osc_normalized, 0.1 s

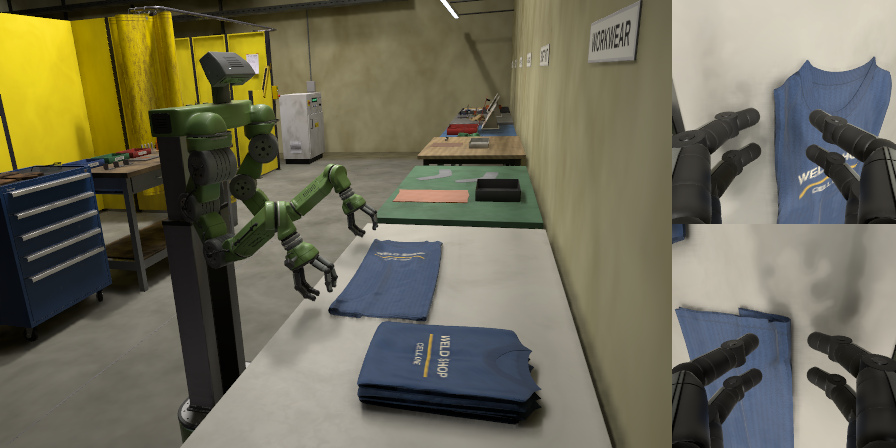R 448 -307 865, 50 -1 -87, -87 1 -50, 42, tips 19 -29 147, 18 29 147, -18 30 147, -18 -29 147. L 454 291 865, 50 -1 -87, 87 -2 50, 43, tips 18 29 147, 18 -29 146, -18 -30 147, -18 30 146. Base. Camera 874 -1580 1448, -27 92 -28, 96 27 -5

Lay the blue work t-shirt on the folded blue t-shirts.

[0.012, 0.005, 0.040, 0.011, 0.042, -0.002, 0.33, 0.000, 0.000, 0.000, 0.000, 0.000, 0.000, 0.000, 0.000, 0.000, 0.000, 0.000, 0.000, 0.021, 0.001, 0.045, -0.001, 0.042, 0.001, 0.31, 0.000, 0.000, 0.000, 0.000, 0.000, 0.000, 0.000, 0.000, 0.000, 0.000, 0.000, 0.000, 0.000, 0.000, 0.000]
